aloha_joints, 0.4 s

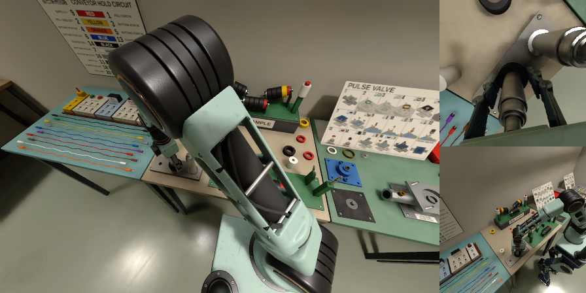R joints -69 37 -12 102 11 42 86, 287 429 54, 0 0 -100, -59 -81 0, 58. Torso joints 380. Base. Camera -8 151 657, 58 13 -80, 21 -98 0
[-1.198, 0.650, -0.217, 1.777, 0.192, 0.736, 1.510, 0.42, 0.380, 0.000, 0.000, 0.000]

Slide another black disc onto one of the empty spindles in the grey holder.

[-1.198, 0.651, -0.217, 1.778, 0.193, 0.733, 1.509, 0.54, 0.380, 0.000, 0.000, 0.000]
